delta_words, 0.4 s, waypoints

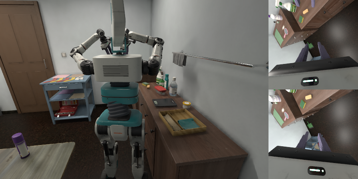R -91 128 1358, -6 81 59, -44 50 -74, 43. L -250 128 1404, 23 85 47, -26 52 -81, 43. Base. Camera 588, -1 35 94, 100 2 0

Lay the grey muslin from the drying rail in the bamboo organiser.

R right 0 L right 0 B500500484
